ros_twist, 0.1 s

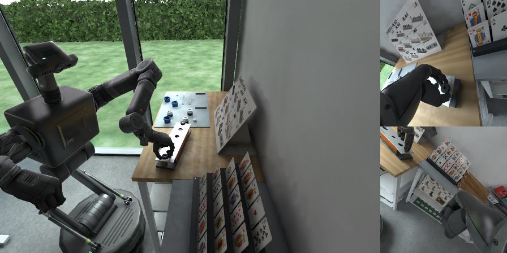R 344 -308 166, -1 0 -100, 94 33 0, 0, tips 21 44 80, 17 48 125, 6 43 74, -10 40 66, -22 39 59. L 501 67 71, 0 1 -100, -72 -70 -1, 23, tips 15 -28 124, 24 -66 126, 7 -66 126, -10 -40 66, -21 -39 60. Base. Camera 837 -506 654, -29 78 -55, 94 33 -3

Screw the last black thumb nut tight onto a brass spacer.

right_twist: {linear: {x: 0.000, y: 0.000, z: 0.000}, angular: {x: 0.00, y: 0.00, z: 0.00}}
right_gripper: {position: 0.000}
right_thumb: {thumb_x: 0.000, thumb_y: 0.000, thumb_z: 0.000}
right_index: {index_x: 0.000, index_y: 0.000, index_z: 0.000}
right_middle: {middle_x: 0.000, middle_y: 0.000, middle_z: 0.000}
right_ring: {ring_x: 0.000, ring_y: 0.000, ring_z: 0.000}
right_little: {little_x: 0.000, little_y: 0.000, little_z: 0.000}
left_twist: {linear: {x: 0.000, y: 0.000, z: 0.000}, angular: {x: -0.03, y: 0.01, z: -0.88}}
left_gripper: {position: 0.008}
left_thumb: {thumb_x: 0.000, thumb_y: 0.000, thumb_z: 0.000}
left_index: {index_x: 0.000, index_y: 0.000, index_z: 0.000}
left_middle: {middle_x: -0.005, middle_y: 0.017, middle_z: -0.005}
left_ring: {ring_x: 0.000, ring_y: 0.000, ring_z: 0.000}
left_little: {little_x: 0.000, little_y: 0.000, little_z: 0.000}
cmd_vel: {linear: {x: 0.000, y: 0.000}, angular: {z: 0.00}}
